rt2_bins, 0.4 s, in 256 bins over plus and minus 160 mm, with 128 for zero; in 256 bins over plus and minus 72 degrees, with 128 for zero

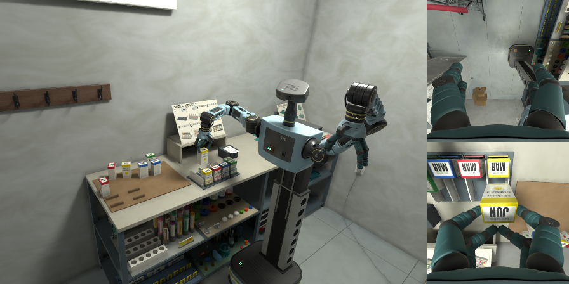R 305 -436 243, 1 -15 -99, 100 5 0, 49, tips 18 -31 131, 19 34 131, -19 7 125, -19 -8 125. L 342 438 581, 0 0 -100, 0 -100 0, 112, tips 19 66 131, 19 -66 131, -19 -66 131, -19 66 131. Base. Camera 1222 786 969, -58 -71 -40, -79 61 6

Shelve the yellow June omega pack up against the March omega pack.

0 125 130 116 127 126 129 177 129 127 128 127 127 127 128 128 128 128 128 128 129 128 128 128 128 128 0 128 128 128 128 128 128 128 128 128 128 128 128 128 128 128
